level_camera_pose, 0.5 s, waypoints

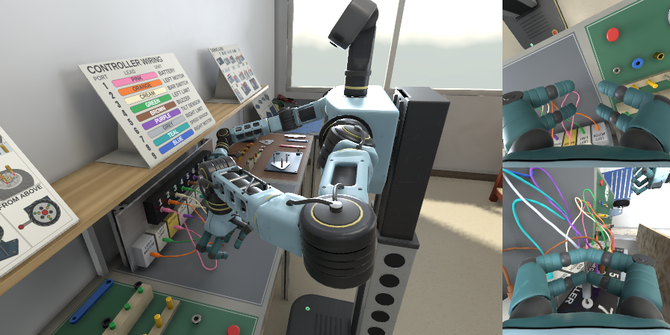R -165 516 989, -13 42 -90, -12 -91 -40, 0, tips 19 -5 107, 19 5 108, -19 7 109, -19 -6 109. L -80 489 525, 0 100 0, -63 0 -78, 26, tips 19 21 109, 19 -21 109, -19 -21 109, -19 21 109. Base. Camera 660, -2 44 90, 100 4 0
R459629497487542410488409460000t500500500i500500500m500500500r500500500 L480622381500600500437500422026t500500500i500500500m500500500r500500500 B500500500

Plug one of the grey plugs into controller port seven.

R456629498489542410488409460000t500509493i500487488m500485486r500515486 L480622381500600500437500422027i500500499
